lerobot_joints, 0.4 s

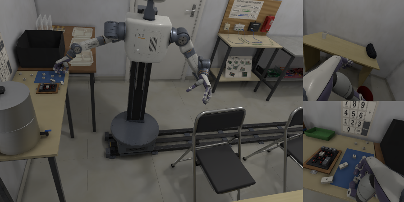R joints -64 -6 66 112 65 -34 28, -3 -597 32, 47 1 -88, 3 -100 0, 10, tips 17 30 106, 18 65 108, 7 44 74, -10 40 66, -22 39 60. L joints -3 37 13 139 36 -67 77, 494 263 275, 52 -65 -56, -81 -58 -8, 96, tips 15 12 123, 21 -106 124, 4 -106 125, -13 -107 122, -28 -104 102. Torso joints 682. Base. Camera 1414 -154 955, -77 15 -62, 8 99 13
{"right_j1.pos": -63.8, "right_j2.pos": -5.7, "right_j3.pos": 66.1, "right_j4.pos": 112.3, "right_j5.pos": 64.6, "right_j6.pos": -33.5, "right_j7.pos": 28.3, "right_grip.pos": 10, "right_thumb_x.pos": 17.3, "right_thumb_y.pos": 29.8, "right_thumb_z.pos": 106.1, "right_index_x.pos": 17.6, "right_index_y.pos": 64.7, "right_index_z.pos": 107.8, "right_middle_x.pos": 6.6, "right_middle_y.pos": 43.9, "right_middle_z.pos": 74.4, "right_ring_x.pos": -9.9, "right_ring_y.pos": 40.4, "right_ring_z.pos": 66.3, "right_little_x.pos": -21.6, "right_little_y.pos": 38.9, "right_little_z.pos": 59.6, "left_j1.pos": -2.6, "left_j2.pos": 36.6, "left_j3.pos": 13.0, "left_j4.pos": 139.2, "left_j5.pos": 36.3, "left_j6.pos": -67.2, "left_j7.pos": 77.1, "left_grip.pos": 100, "left_thumb_x.pos": 15.0, "left_thumb_y.pos": 12.0, "left_thumb_z.pos": 123.1, "left_index_x.pos": 21.1, "left_index_y.pos": -105.6, "left_index_z.pos": 124.2, "left_middle_x.pos": 4.0, "left_middle_y.pos": -106.2, "left_middle_z.pos": 125.3, "left_ring_x.pos": -12.6, "left_ring_y.pos": -106.9, "left_ring_z.pos": 121.5, "left_little_x.pos": -28.2, "left_little_y.pos": -104.4, "left_little_z.pos": 102.2, "t1.pos": 681.7, "forward.pos": 0.0, "left.pos": 0.0, "turn_left.pos": 0.0}

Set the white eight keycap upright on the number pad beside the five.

{"right_j1.pos": -64.2, "right_j2.pos": -5.2, "right_j3.pos": 64.0, "right_j4.pos": 110.9, "right_j5.pos": 57.7, "right_j6.pos": -30.6, "right_j7.pos": 36.8, "right_grip.pos": 10, "right_thumb_x.pos": 17.2, "right_thumb_y.pos": 29.7, "right_thumb_z.pos": 106.1, "right_index_x.pos": 17.6, "right_index_y.pos": 64.6, "right_index_z.pos": 107.7, "right_middle_x.pos": 6.5, "right_middle_y.pos": 43.5, "right_middle_z.pos": 73.7, "right_ring_x.pos": -9.9, "right_ring_y.pos": 40.4, "right_ring_z.pos": 66.3, "right_little_x.pos": -21.4, "right_little_y.pos": 38.8, "right_little_z.pos": 59.6, "left_j1.pos": -2.6, "left_j2.pos": 36.5, "left_j3.pos": 12.9, "left_j4.pos": 139.2, "left_j5.pos": 36.3, "left_j6.pos": -67.2, "left_j7.pos": 77.1, "left_grip.pos": 100, "left_thumb_x.pos": 15.0, "left_thumb_y.pos": 12.0, "left_thumb_z.pos": 123.1, "left_index_x.pos": 21.1, "left_index_y.pos": -105.6, "left_index_z.pos": 124.2, "left_middle_x.pos": 4.0, "left_middle_y.pos": -106.2, "left_middle_z.pos": 125.3, "left_ring_x.pos": -12.6, "left_ring_y.pos": -106.9, "left_ring_z.pos": 121.5, "left_little_x.pos": -28.2, "left_little_y.pos": -104.4, "left_little_z.pos": 102.2, "t1.pos": 681.5, "forward.pos": -0.1, "left.pos": 0.0, "turn_left.pos": 0.0}
